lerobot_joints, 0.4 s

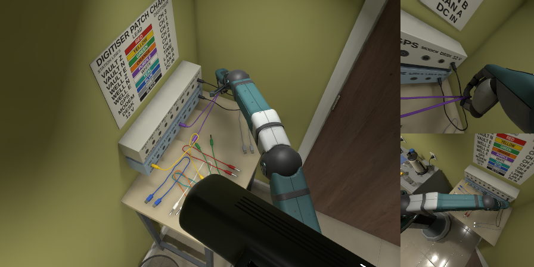R joints -41 58 46 29 0, 665 537 1113, 13 11 -98, 75 64 17, 0, tips 18 40 106, 19 50 107, 6 45 63. Torso joints 713. Base. Camera -107 192 2004, 49 29 -82, 46 -89 -4
{"j1.pos": -40.5, "j2.pos": 57.9, "j3.pos": 45.6, "j4.pos": 29.5, "j5.pos": 0.0, "grip.pos": 0, "thumb_x.pos": 17.6, "thumb_y.pos": 39.9, "thumb_z.pos": 106.1, "index_x.pos": 19.5, "index_y.pos": 49.8, "index_z.pos": 107.1, "middle_x.pos": 6.4, "middle_y.pos": 45.0, "middle_z.pos": 62.7, "t1.pos": 712.6, "forward.pos": 0.0, "left.pos": 0.0, "turn_left.pos": 0.0}

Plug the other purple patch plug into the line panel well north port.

{"j1.pos": -40.0, "j2.pos": 57.5, "j3.pos": 46.1, "j4.pos": 27.5, "j5.pos": 0.0, "grip.pos": 0, "thumb_x.pos": 18.5, "thumb_y.pos": 48.2, "thumb_z.pos": 101.3, "index_x.pos": 21.1, "index_y.pos": 42.4, "index_z.pos": 102.2, "middle_x.pos": 6.4, "middle_y.pos": 45.0, "middle_z.pos": 62.7, "t1.pos": 712.7, "forward.pos": -0.1, "left.pos": 0.0, "turn_left.pos": 0.0}
